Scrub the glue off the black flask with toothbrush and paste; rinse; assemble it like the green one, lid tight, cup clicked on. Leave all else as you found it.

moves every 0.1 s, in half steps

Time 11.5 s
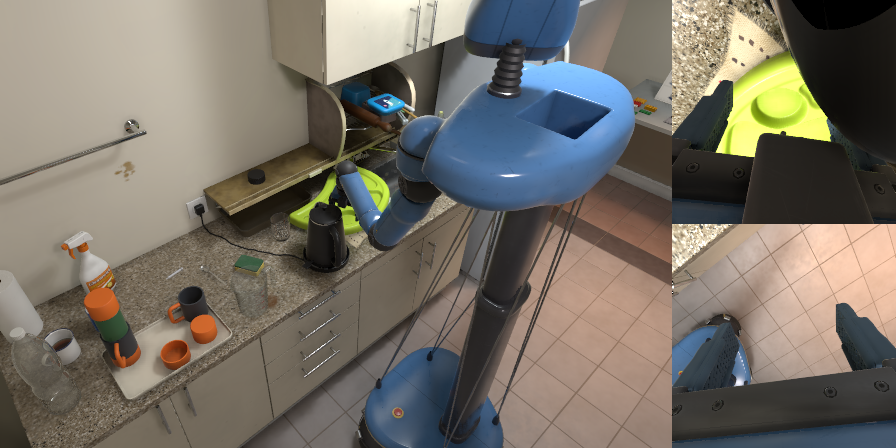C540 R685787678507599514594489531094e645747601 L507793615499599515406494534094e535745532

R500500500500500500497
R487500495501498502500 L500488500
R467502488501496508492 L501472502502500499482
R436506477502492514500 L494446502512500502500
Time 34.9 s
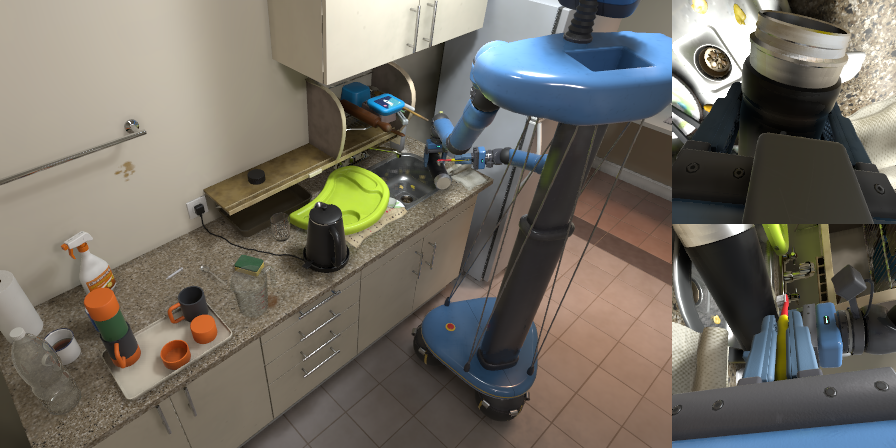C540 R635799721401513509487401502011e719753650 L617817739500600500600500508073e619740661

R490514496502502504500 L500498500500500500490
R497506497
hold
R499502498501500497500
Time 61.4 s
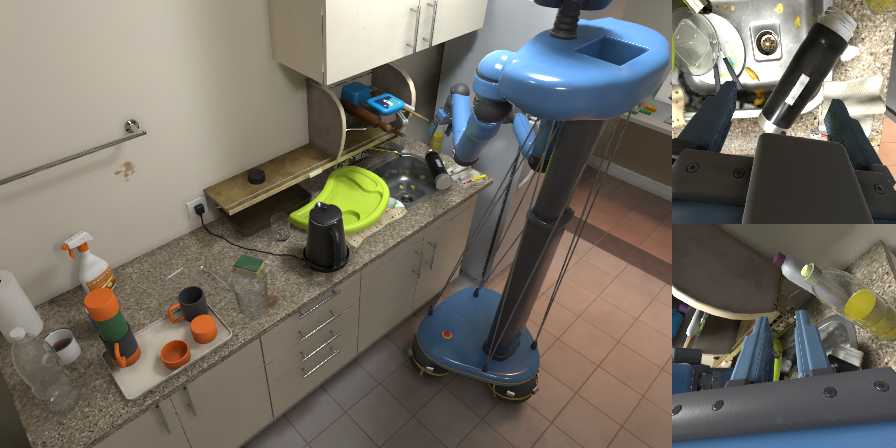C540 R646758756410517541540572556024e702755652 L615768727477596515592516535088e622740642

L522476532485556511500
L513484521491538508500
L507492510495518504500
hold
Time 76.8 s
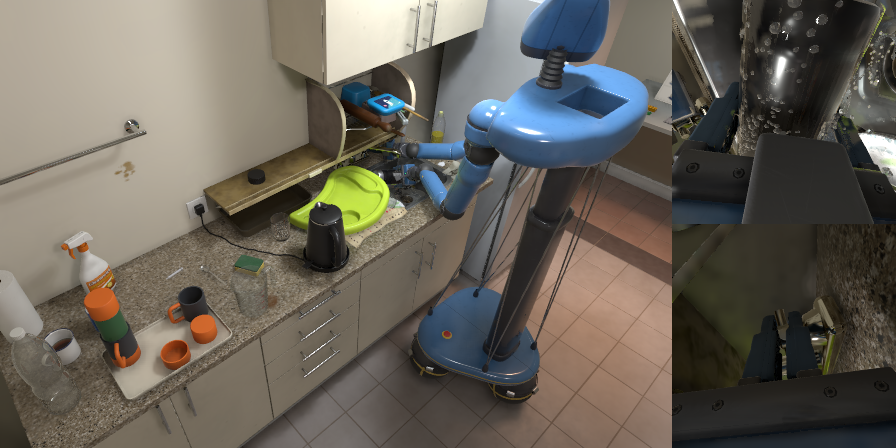C540 R539808767409514539511599490011e649765700 L572834738456560567507576436076e613789621

hold
hold
hold
hold
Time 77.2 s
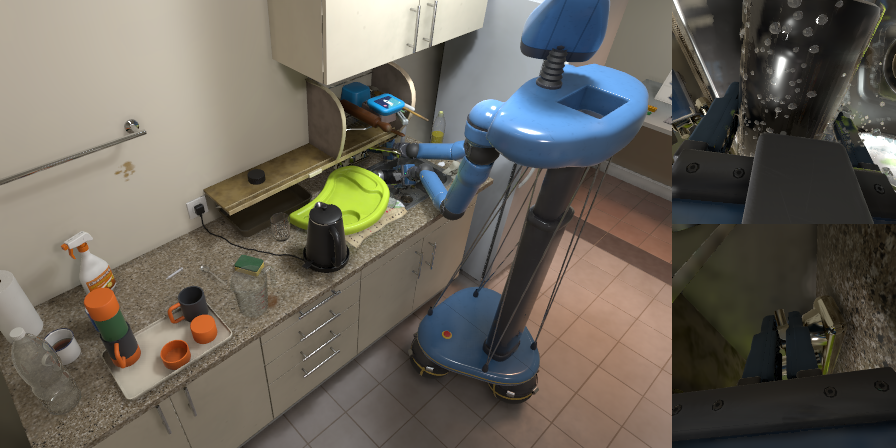C540 R539808767409514539511599490011e649765700 L572834738456560567507576436076e613789621

hold
hold
hold
hold
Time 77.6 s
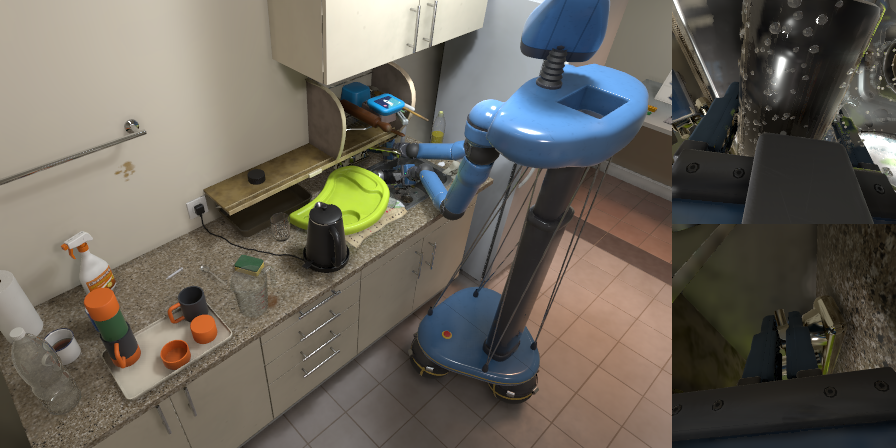C540 R539808767409514539511599490011e649765700 L572834738456560567507576436076e613789621

hold
hold
hold
hold
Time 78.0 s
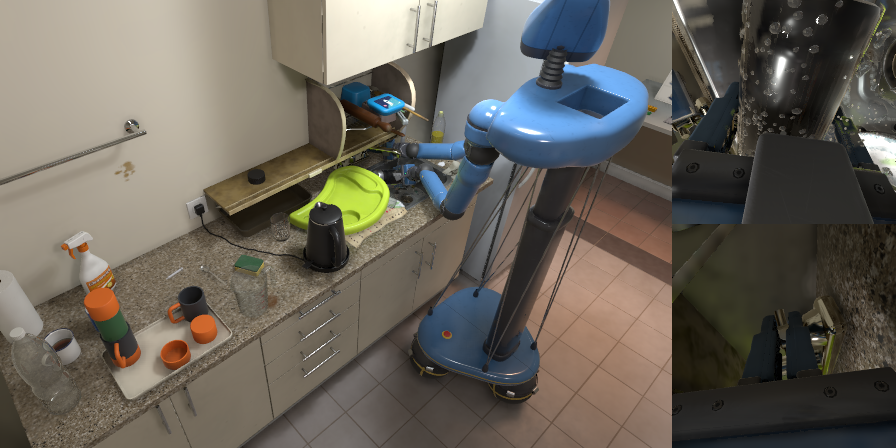C540 R539808767409514539511599490011e649765700 L572834738456560567507576436076e613789621

hold
hold
hold
hold
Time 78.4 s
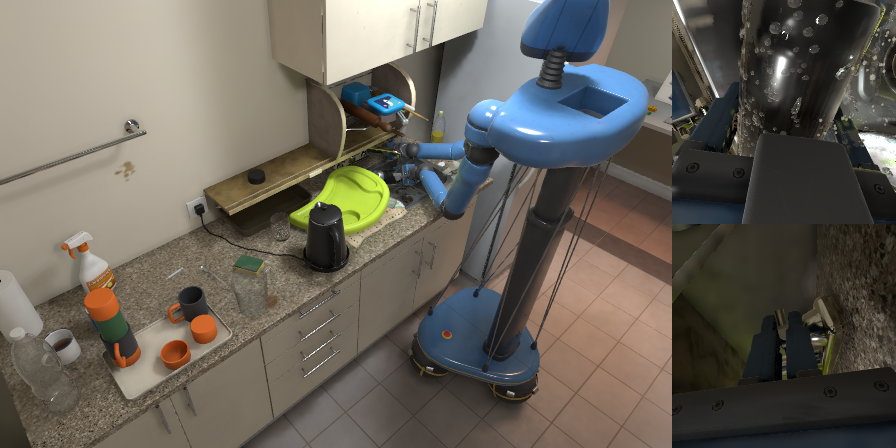C540 R539808767409514539511599490011e649765700 L572834738456560567507576436076e613789621

hold
hold
hold
hold
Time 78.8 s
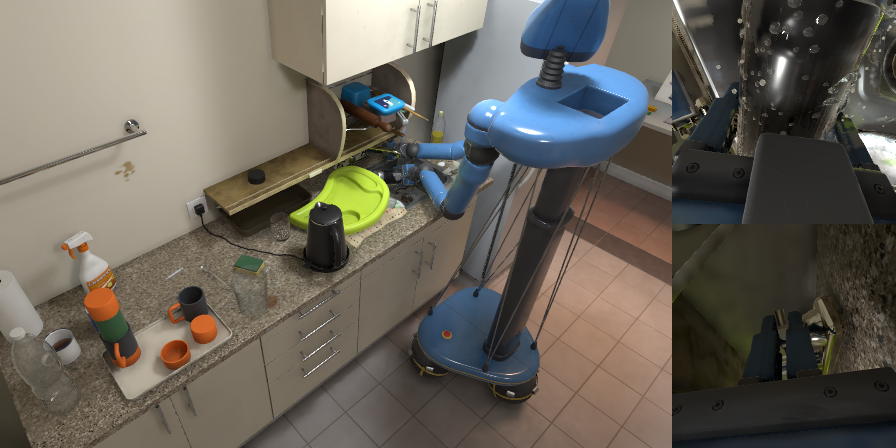C540 R539808767409514539511599490011e649765700 L572834738456560567507576436076e613789621

hold
hold
hold
hold
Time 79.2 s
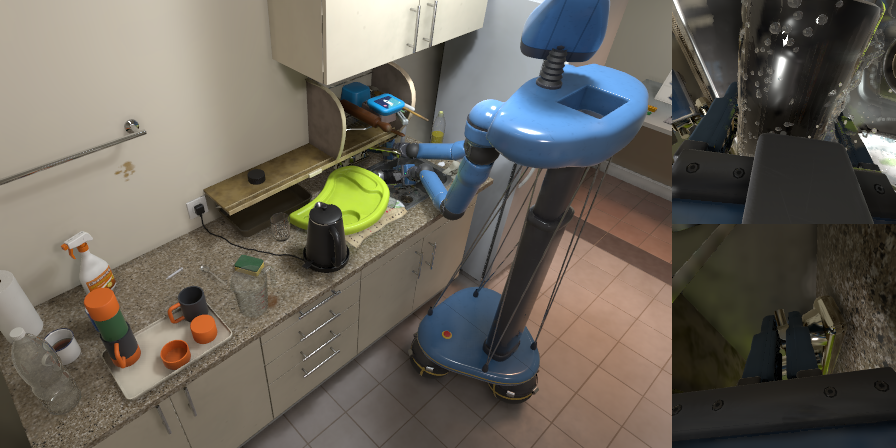C540 R539808767409514539511599490011e649765700 L572834738456560567507576436076e613789621

hold
hold
hold
hold
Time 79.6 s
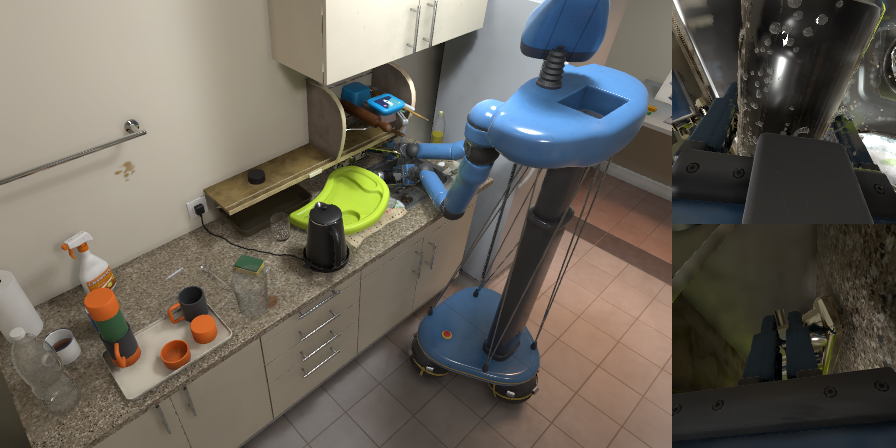C540 R539808767409514539511599490011e649765700 L572834738456560567507576436076e613789621

hold
hold
hold
hold
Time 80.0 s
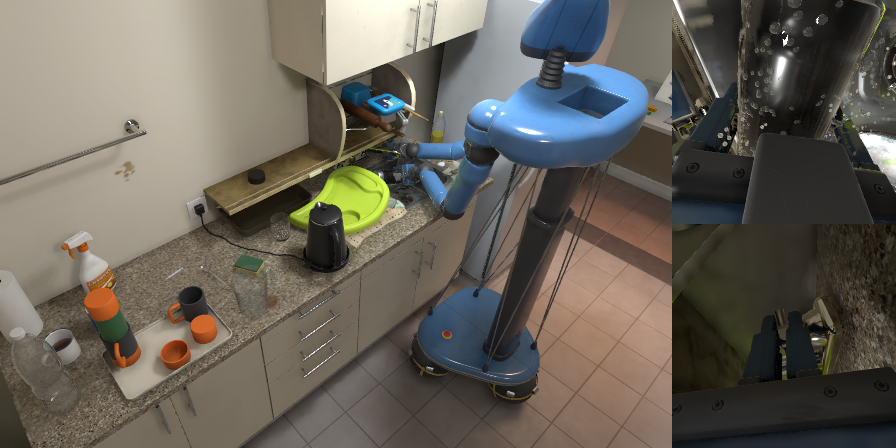C540 R539808767409514539511599490011e649765700 L572834738456560567507576436076e613789621

hold
hold
hold
hold
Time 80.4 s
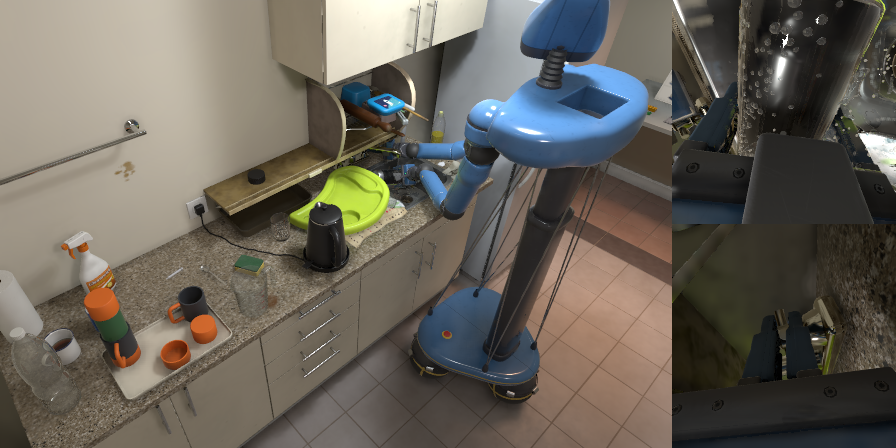C540 R539808767409514539511599490011e649765700 L572834738456560567507576436076e613789621

hold
hold
hold
hold
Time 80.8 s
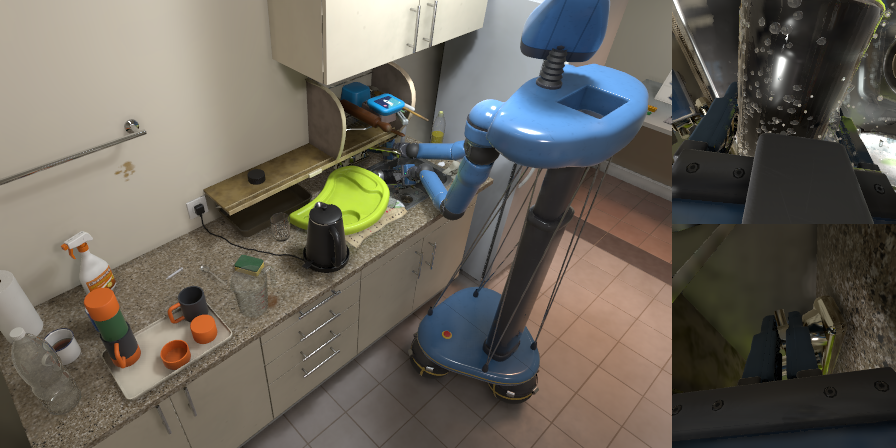C540 R539808767409514539511599490011e649765700 L572834738456560567507576436076e613789621

hold
hold
hold
hold
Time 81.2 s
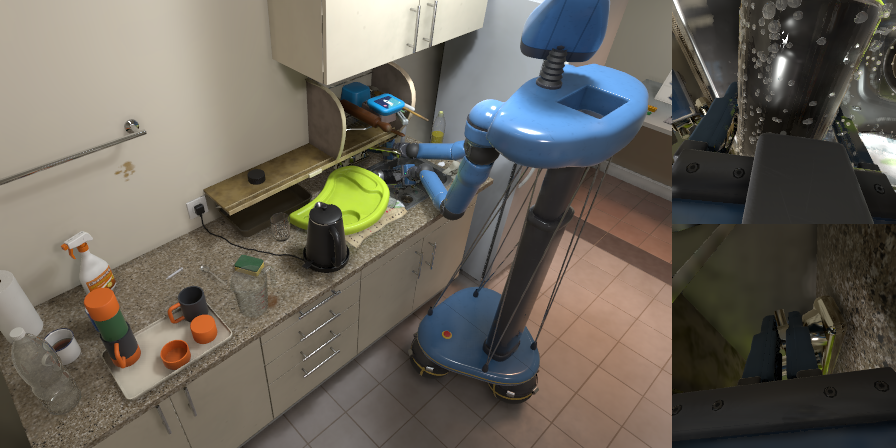C540 R539808767409514539511599490011e649765700 L572834738456560567507576436076e613789621

hold
hold
hold
hold
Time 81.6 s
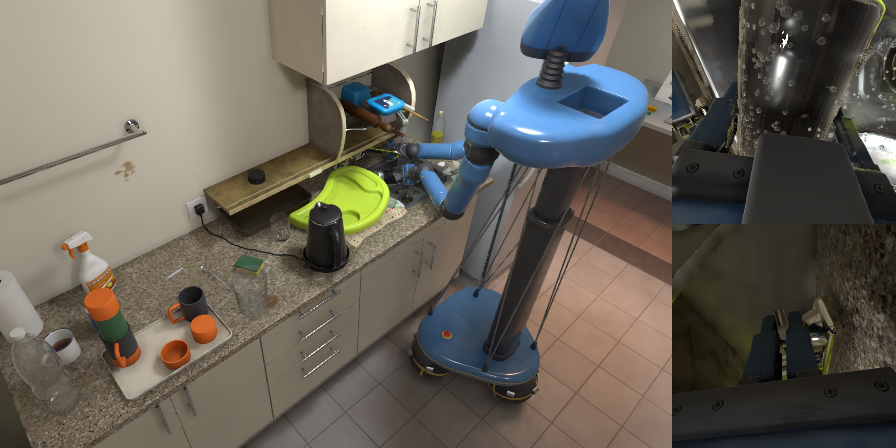C540 R539808767409514539511599490011e649765700 L572834738456560567507576436076e613789621

hold
hold
hold
hold
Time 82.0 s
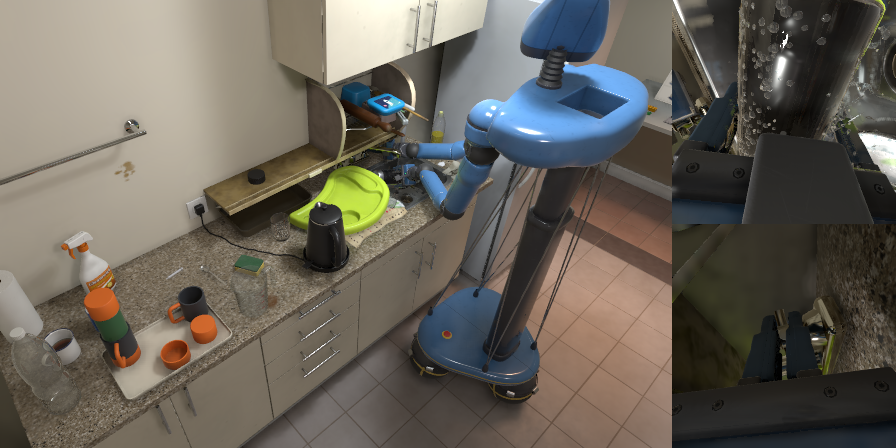C540 R539808767409514539511599490011e649765700 L572834738456560567507576436076e613789621

hold
hold
R494500507
R495500504500502496500
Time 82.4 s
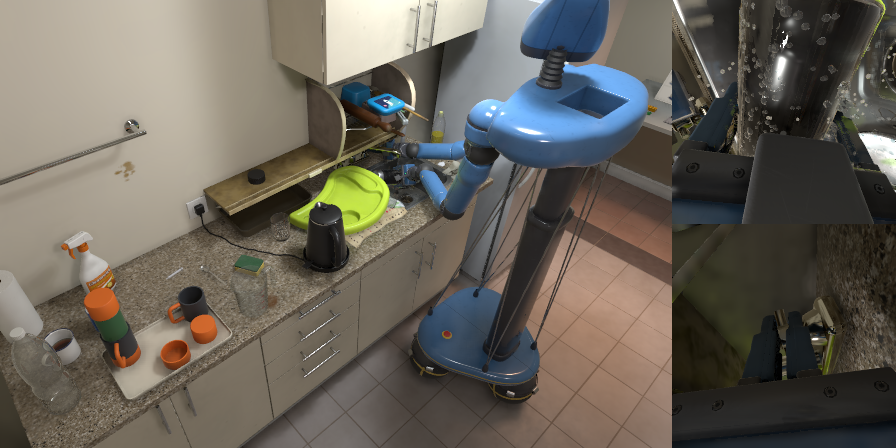C540 R539808767409514539511599490011e649765700 L572834738456560567507576436076e613789621

R497500497500500496500
R498500490501496497500
R497500482501494497500
R498498475501490497500
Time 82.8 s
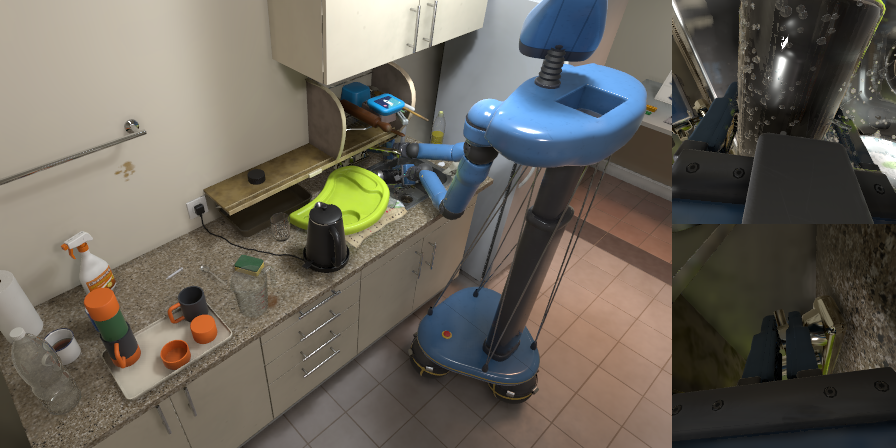C540 R539808767409514539511599489012e651768699 L572835738456560567507576436076e613789621

R497498467503486497500
R495498463504484498500
R492500462502480499500
R490500465501478497500
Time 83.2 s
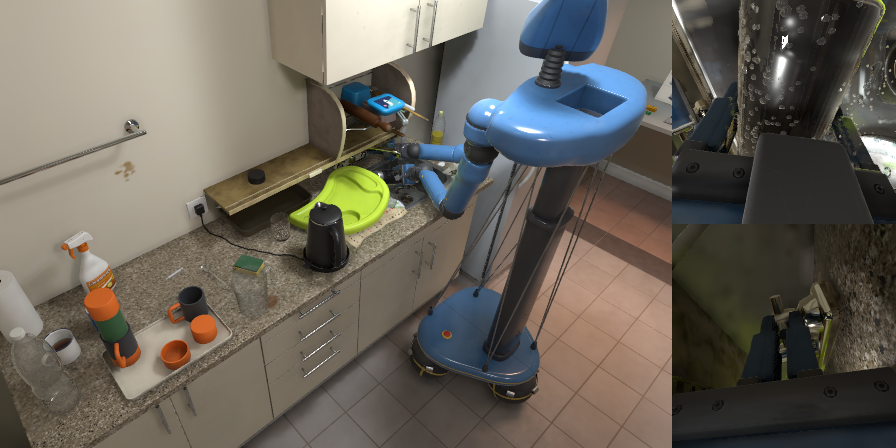C540 R539808763406514531512599491012e652769698 L572835738456560567507576436076e613789621

R486500467501478497500
R483500470501476497500
R481500471501478497500
R481500471499484498500
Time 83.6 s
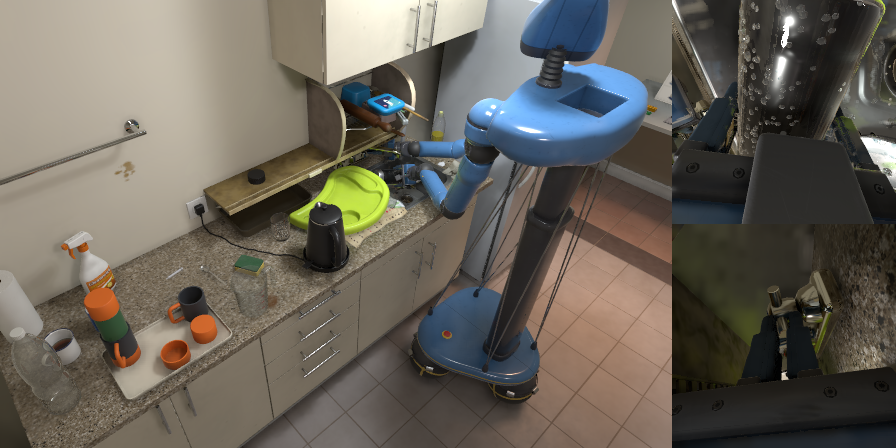C540 R538808761403514521513599493012e650764703 L573834739456560567507576436076e613789621

hold
hold
hold
hold
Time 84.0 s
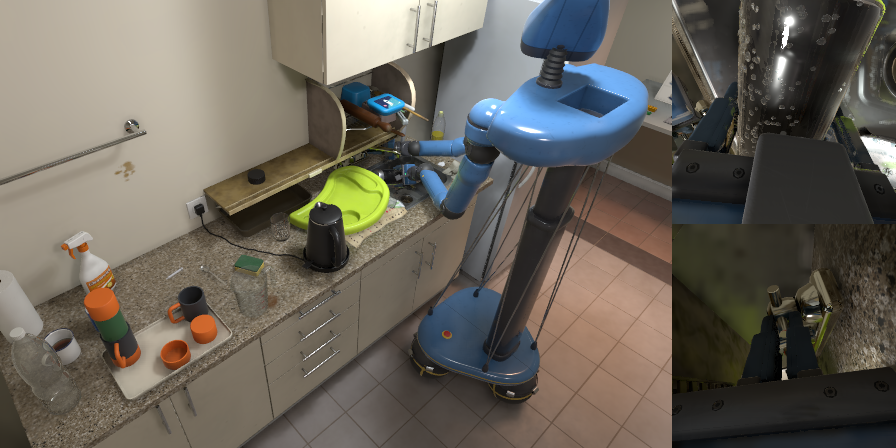C540 R538808761403514520513599493012e649763704 L573834738456560567507576436076e613789621

hold
hold
hold
hold
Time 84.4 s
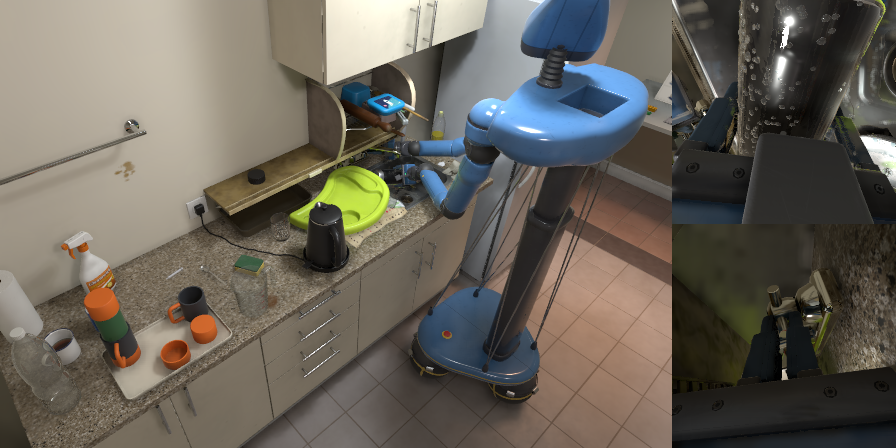C540 R538808761403514520513599493012e649763704 L573834738456560567507576436076e613789621

hold
hold
hold
hold
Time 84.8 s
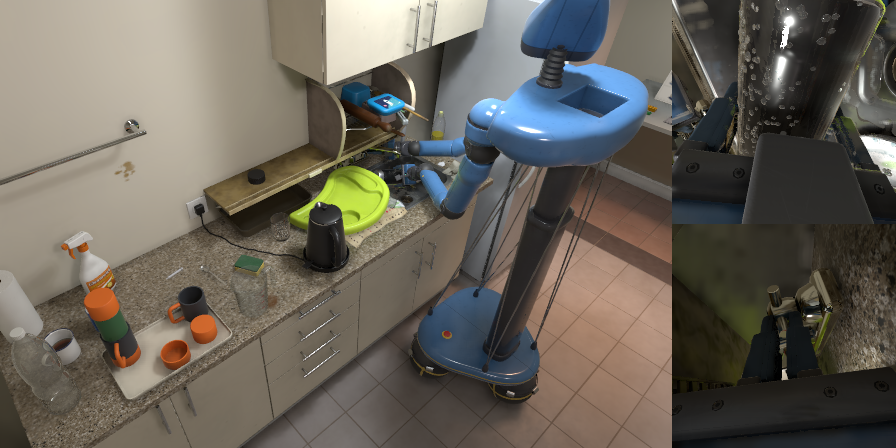C540 R538808761403514520513599493012e649763704 L573834738456560567507576436076e613789621

hold
hold
hold
hold
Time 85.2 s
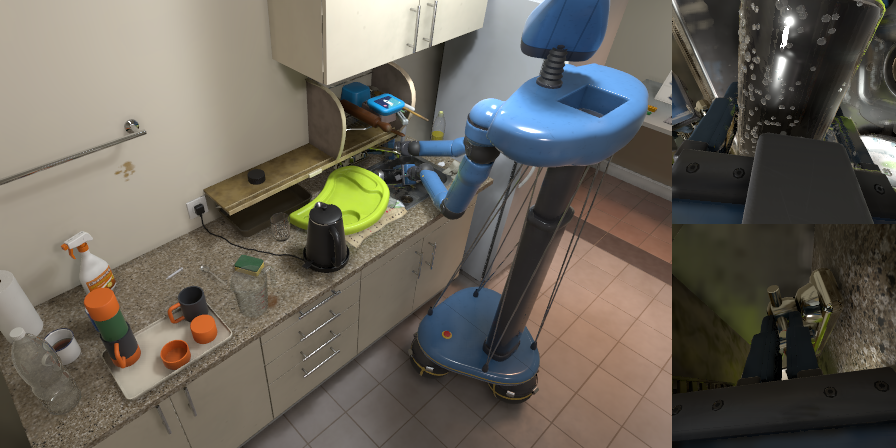C540 R538808761403514520513599493012e649763704 L573834738456560567507576436076e613789621

hold
hold
hold
hold
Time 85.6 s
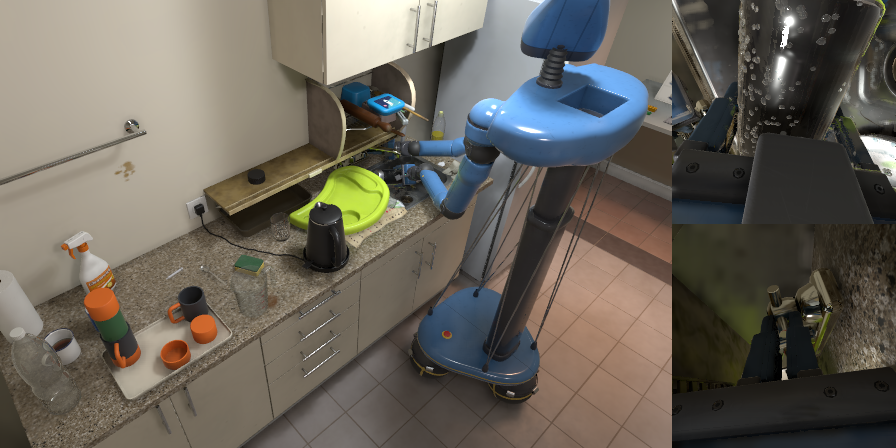C540 R538808761403514520513599493012e649763704 L573834738456560567507576436076e613789621

hold
hold
hold
hold
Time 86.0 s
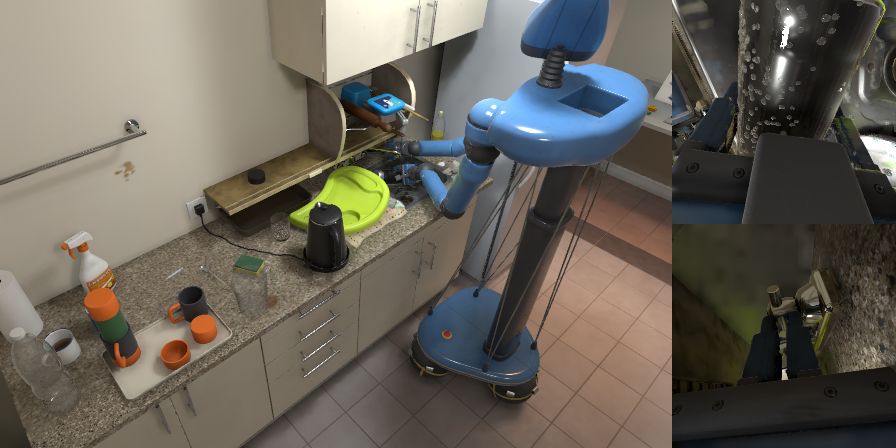C540 R538808761403514520513599493012e649763704 L573834738456560567507576436076e613789621

hold
hold
hold
hold
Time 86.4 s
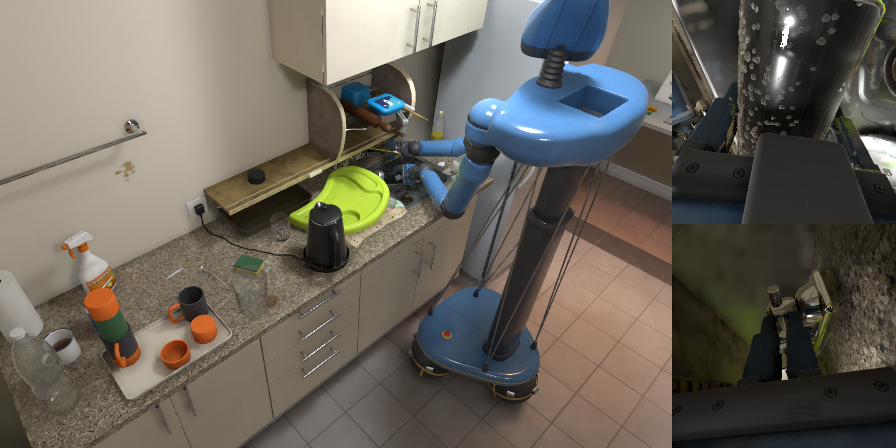C540 R538808761403514520513599493012e649763704 L573834738456560567507576436076e613789621

hold
hold
hold
hold
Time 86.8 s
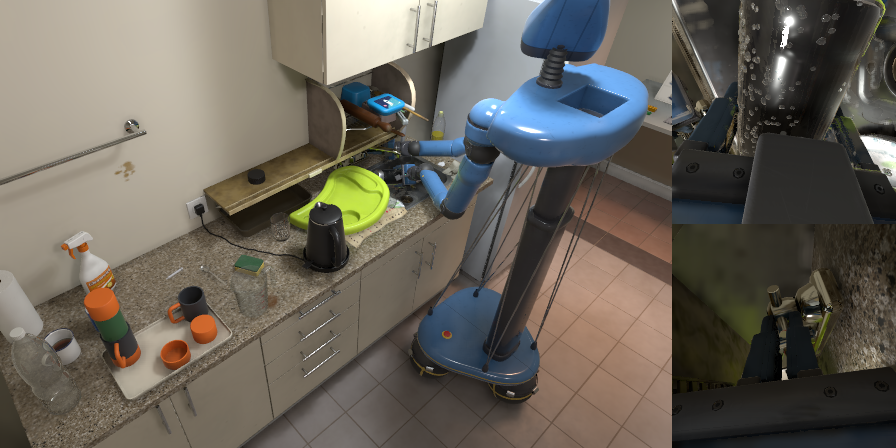C540 R538808761403514520513599493012e649763704 L573834738456560567507576436076e613789621

hold
hold
hold
hold
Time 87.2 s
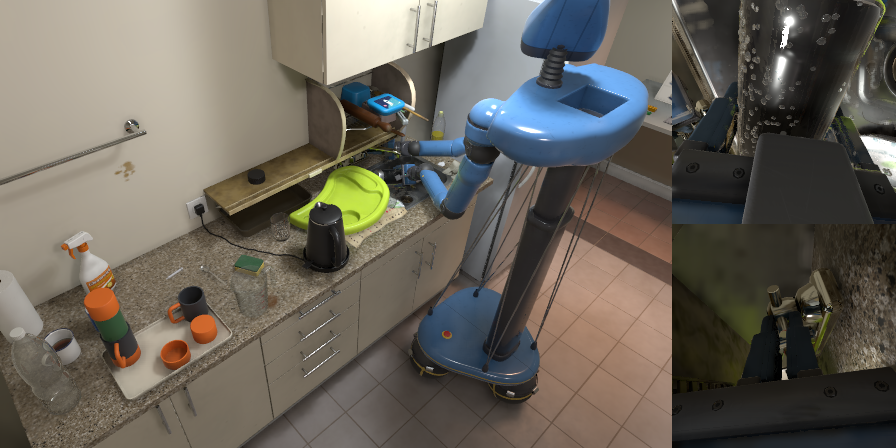C540 R538808761403514520513599493012e649763704 L573834738456560567507576436076e613789621

hold
R483500475501494497500
R486500482501498497500
R488500488498502496500
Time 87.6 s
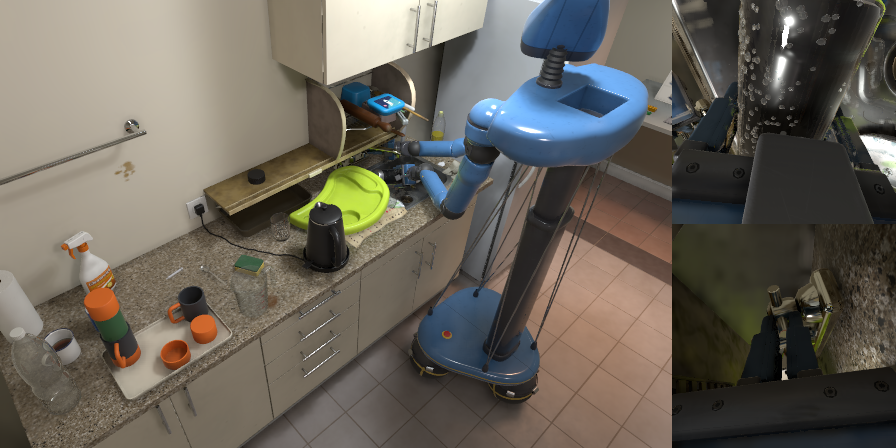C540 R538808761403514521513599493012e649764703 L573834738456560567507576436076e613789621

R492500491497504497512
R492500491497502499500
hold
hold
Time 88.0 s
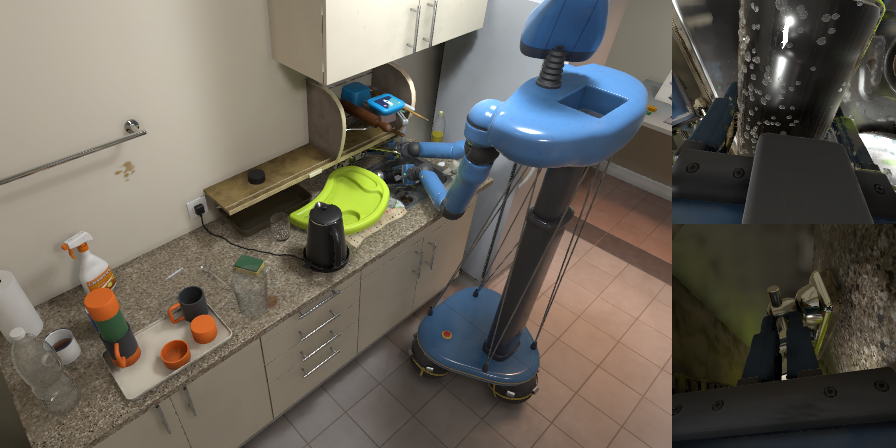C540 R538808761404514523513599493013e650766701 L572834738456560567507576436076e613789620

hold
hold
L501496497
R511498500506498498500 L508492492502500499500
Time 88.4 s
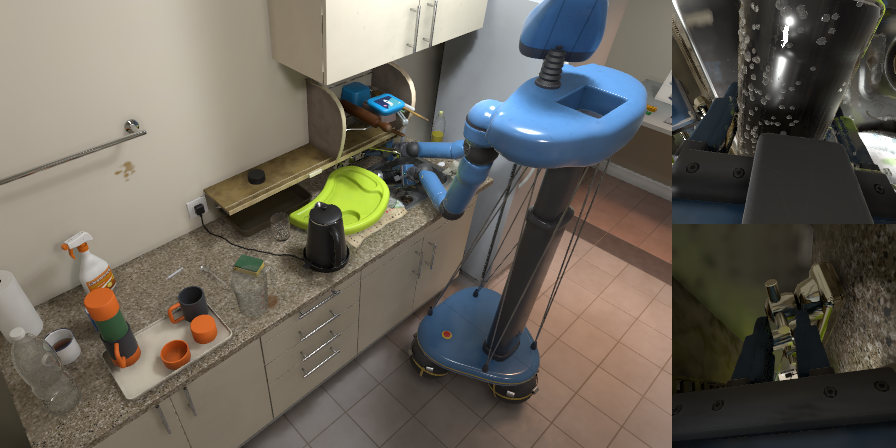C540 R537808760404515522513599492024e650765701 L572834737456560567507576436076e613789620

R521496498514498496500 L514486487503500497500
R537494495525498493500 L525478476504500494500
R557490495535496491500 L532468467505500491500
R576486500545494489500 L534466462505498491500
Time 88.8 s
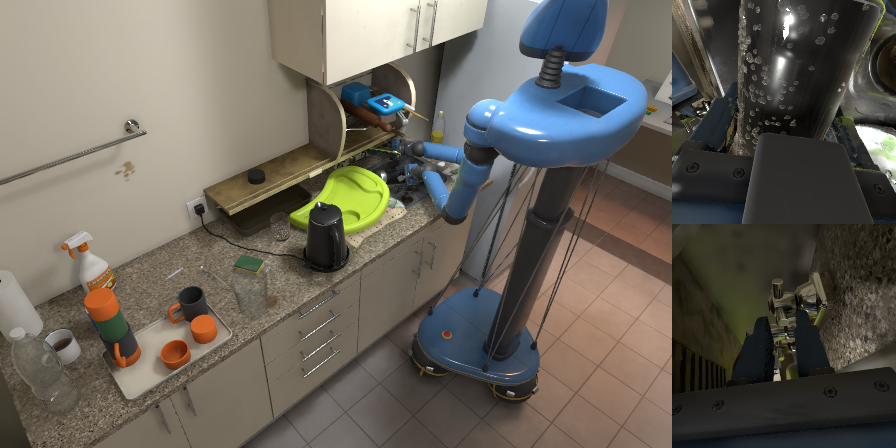C540 R545808760404516523519598510024e659775696 L577830733459560568511578438076e614791614

R589484505554492488500 L536466461504498494500
R592480497562488487500 L536466463502496495500
R586476483566480487500 L533464466501494497500
R575470461569470484500 L533460475503490497500
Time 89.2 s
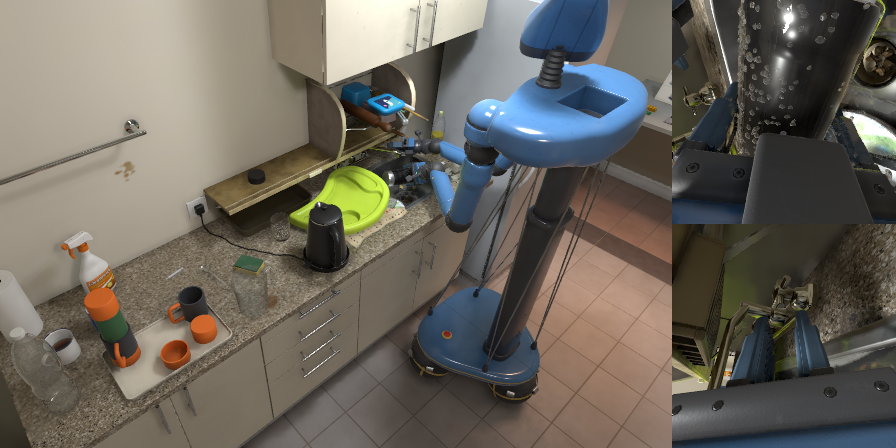C540 R565804759403516521525581554024e675785688 L585823725459561568516578440076e617793605

R567464443570464481500 L532456484503484492500
R570456435569460479500 L532452488505480487500
R577450437565458474497 L528450490507480482500
R586444452554466468500 L523452482509488470500
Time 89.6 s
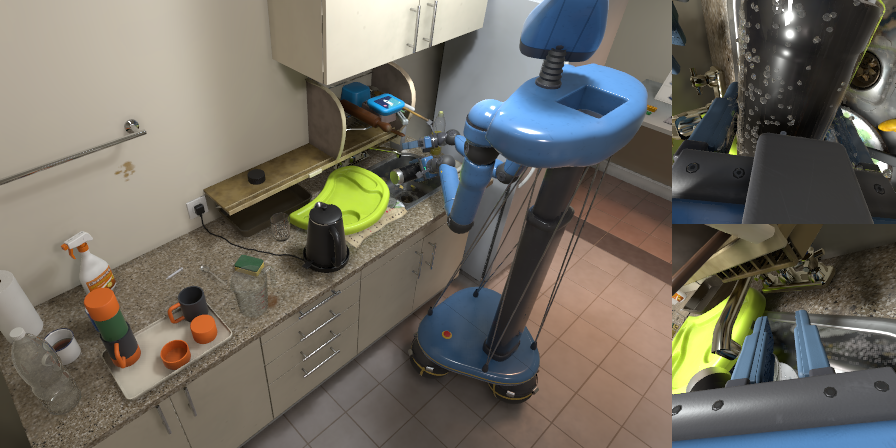C540 R581795746404527504514538591024e686790681 L591813721456562565532578446076e618793605

R594440471541480463500 L516454471513496455500
R599436493527502467500 L511454459514502442500
R602434511518522477500 L509450450516506435500
R604434525515540496500 L509448450519508433500
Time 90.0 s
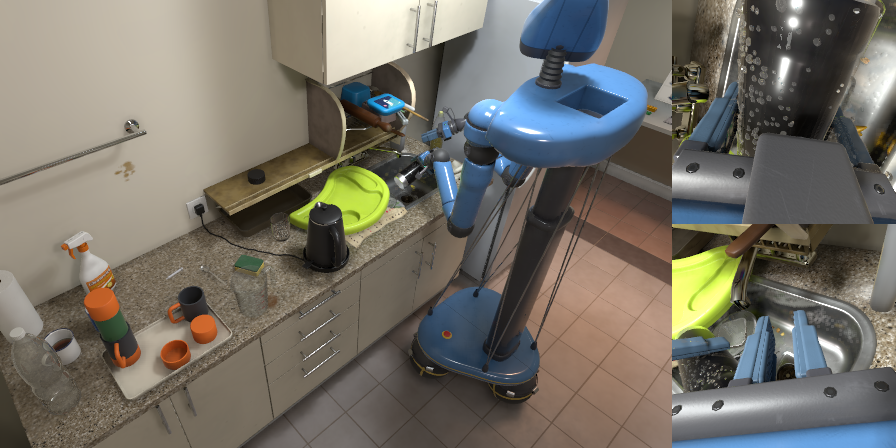C540 R603781744413547513521512597021e691792677 L595803713484568572562563454076e617794598

R607438532519548514500 L509450450522510434500
R613444536524544525500 L509450450527510436500
R616450537526536530500 L509450450531508439500
R612460539523526527500 L508450449535504439500
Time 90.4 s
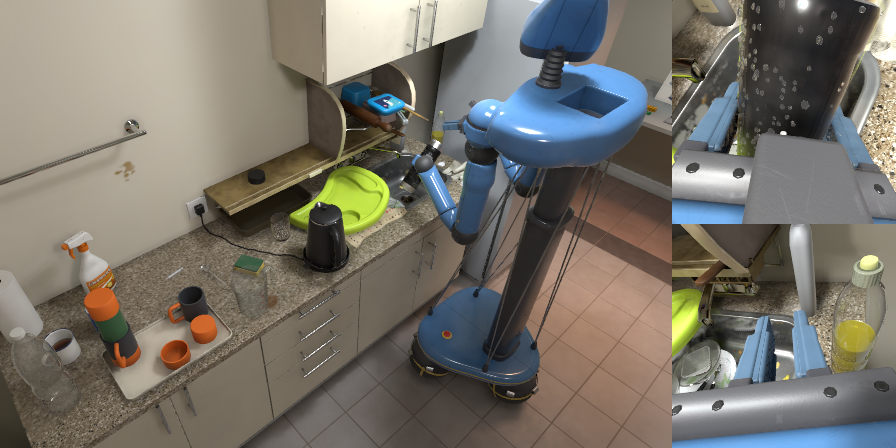C540 R628769752417529547550502587021e702794660 L597792702520551584584535458076e620794588

R602468541518518521500 L507448445538500442500
R578478534513510514500 L503448442540498446500
R551486524508504509500 L502452445537496449500
R527492512 L503462455531496461500
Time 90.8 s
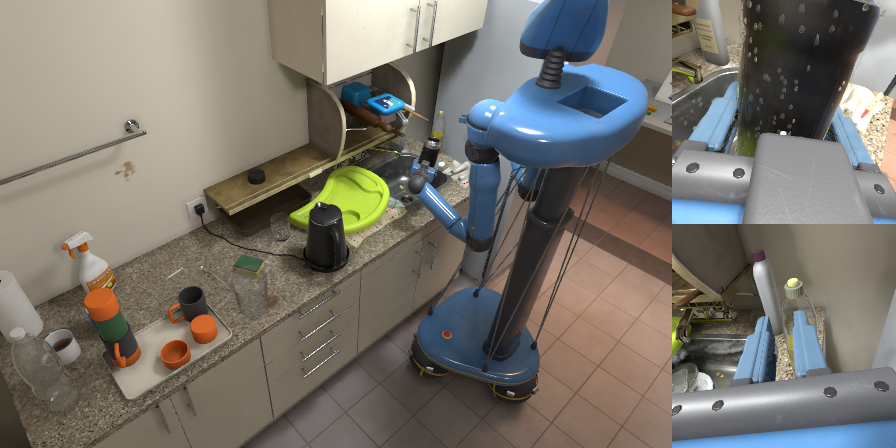C540 R646764758419515556557500582021e702794655 L598781689533513594594508466076e631792577

L502474469520496476500
L500486485510498487500
L500494496
hold
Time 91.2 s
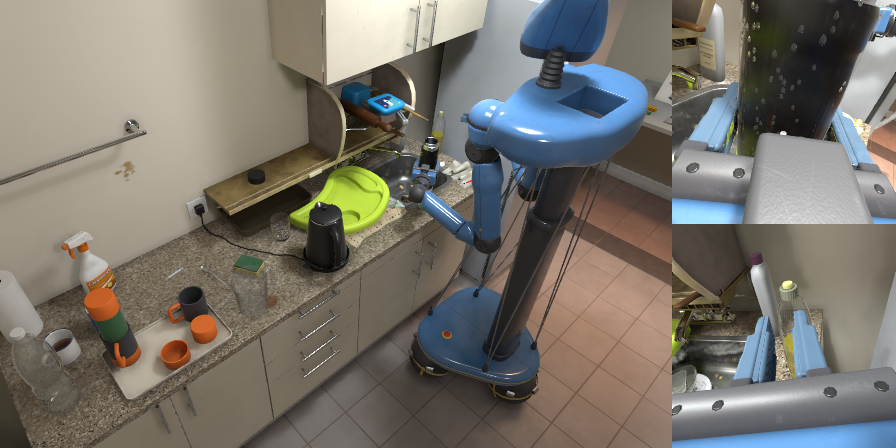C540 R647764759419514557557500582021e702794656 L598778685532500595595500468076e636791575

hold
hold
hold
hold
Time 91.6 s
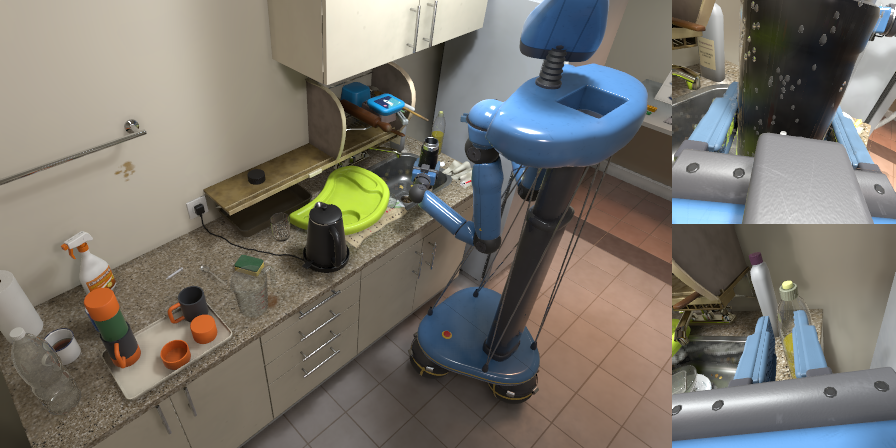C540 R647764759419514557557500582021e702794656 L598778685532500595595500468076e636791575

R500492500e500492500 L500490500e500492500
R500478500e500478500 L500478500e500478500
R500466500e500466500 L502464499e500464500
R502456499e501460502 L502454499e500460500
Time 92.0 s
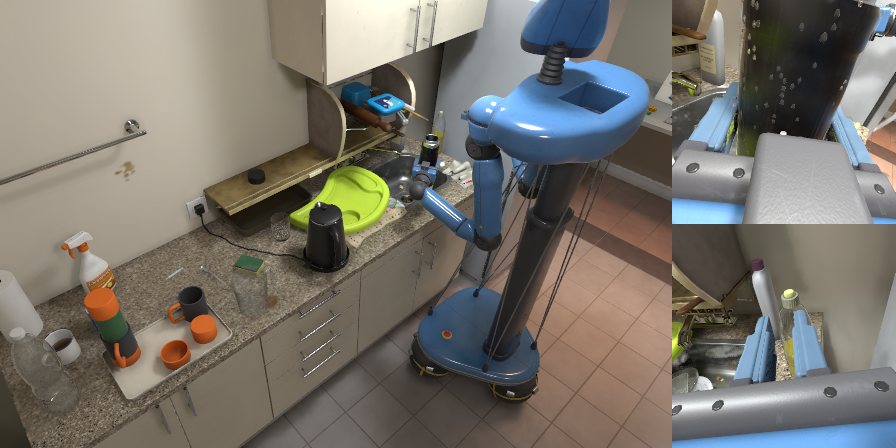C540 R647759759419514557557500582021e702790656 L598773685532500595595500468076e636786575

R502446499e501460506 L502446499e498460501
R500450500e500460504 L500450500e498460501
R499456498e500460500 L500454500e500460500
R499462498e501460497 L500460500e500460500
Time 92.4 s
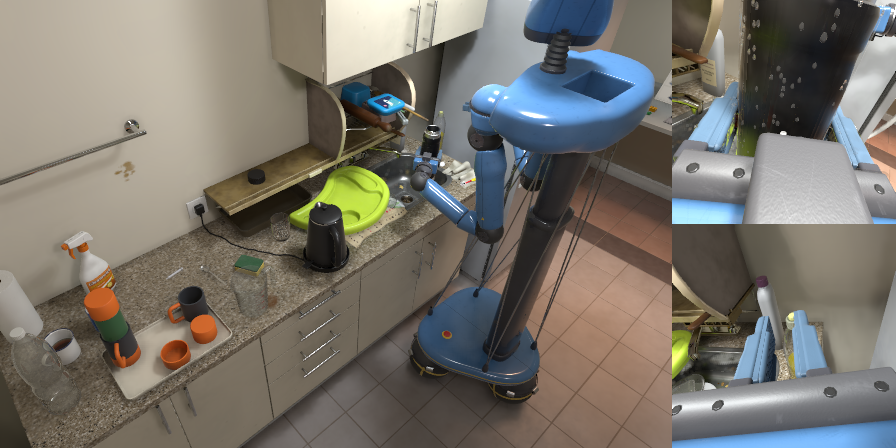C540 R647748759419514557557500582021e702780657 L598762685532500595595500468076e635777575

R500462500e499460498 L499462498e500460500
R500460500e500460500 L499460498e500460500
R502460499e500460500 L502458499e500460500
R502462499e499460498 L502458499e500460500
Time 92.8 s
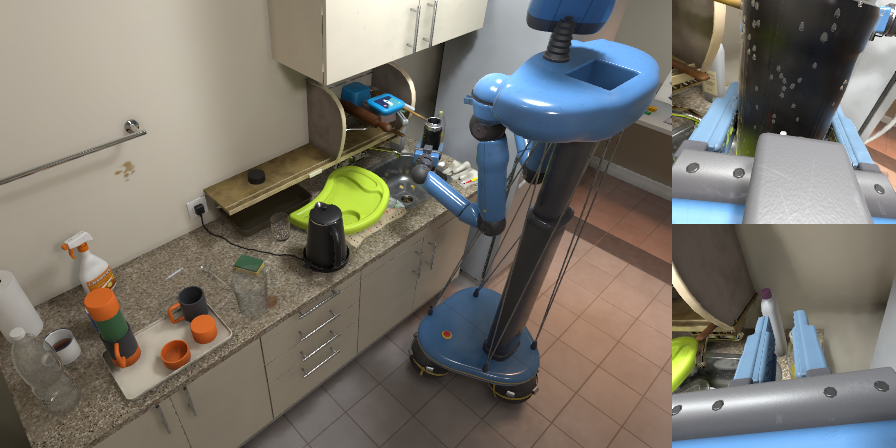C540 R647740759419514557557500582021e702772657 L598754685532500595595500468076e635768575

R500460500e499460498 L500458500e500460500
R500458500e500460500 L500458500e500460500
R500458500e500460500 L500458500e500460500
R502462499e501460497 L500460500e500460500
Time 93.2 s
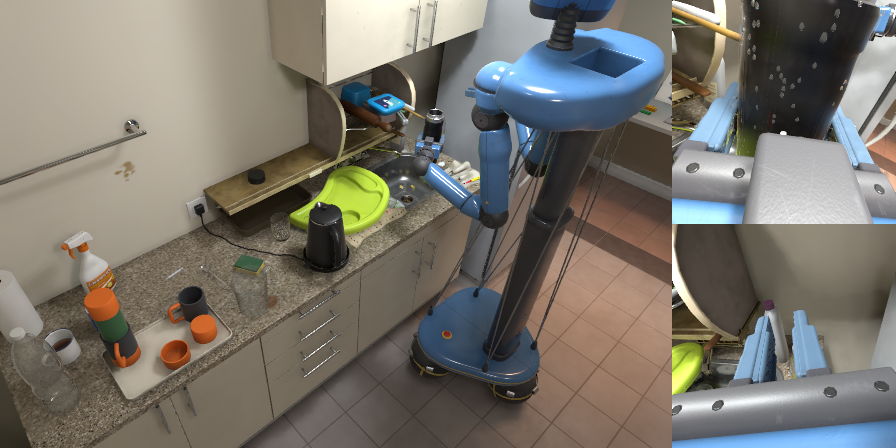C540 R647731759419514557557500582021e702763657 L598745685532500595595500468076e635759575

R501468497e501460493 L500468500e502460499
R499478498e501466493 L502478499e503466497
R500492500
hold
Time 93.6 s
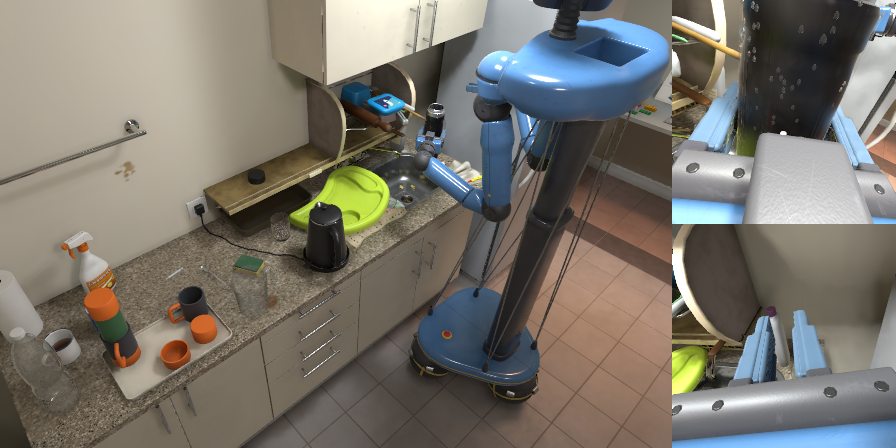C540 R647726759419514557557500582021e702756656 L598740685532500595595500468076e636753574

hold
R500496500
hold
B500501501
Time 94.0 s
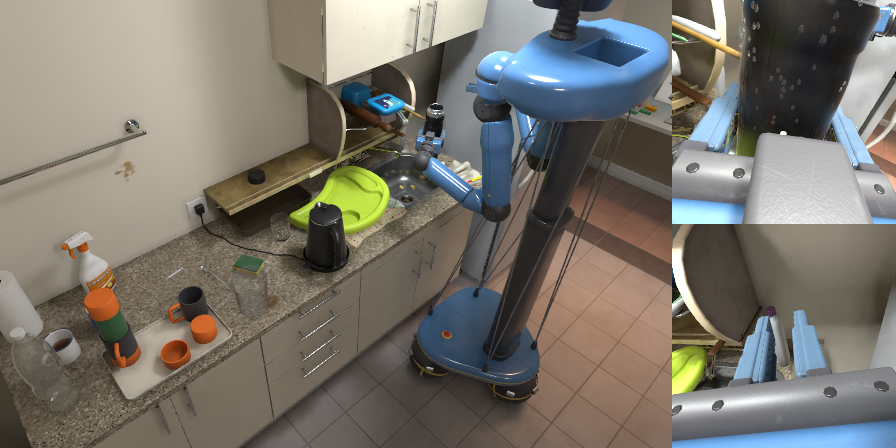C540 R647726759419514557557500582021e702756656 L598740685532500595595500468076e636753575

B497504509
B491509522
B485515536
B481520548
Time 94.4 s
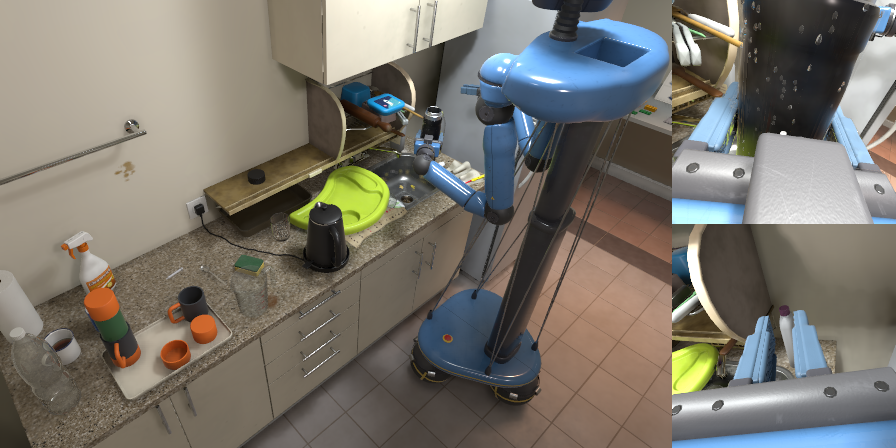C540 R637727754415514551552501586021e699756653 L593740677526500597597500474076e637753567

B477524559
L498496490 B473526566
B471528570
B471528572
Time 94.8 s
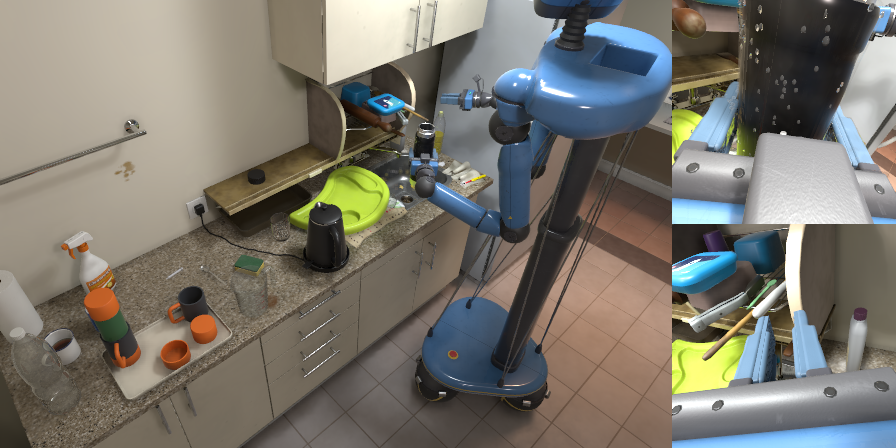C540 R608726726407514534534500594021e689756641 L580740642507500600600500493076e645753545

B472528570
B473526566
B477523558
B481518548
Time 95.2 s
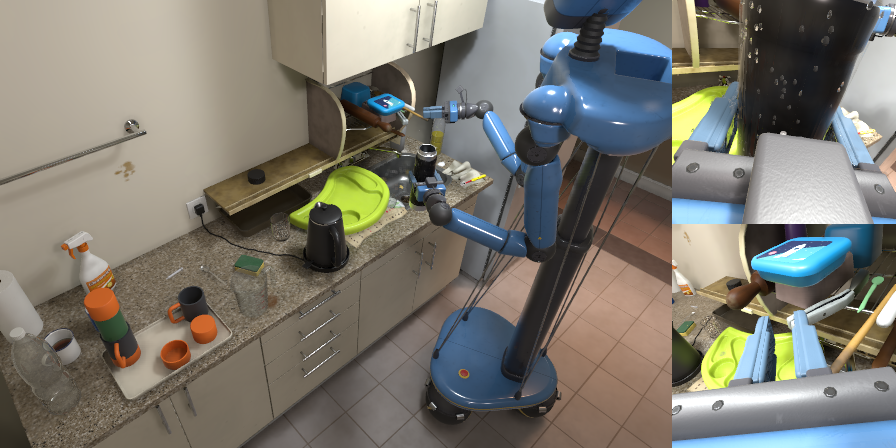C540 R586726694402514514514500599021e681756627 L575740606486500599599500514076e658753525

B486514535
B492509522
hold
B503503502
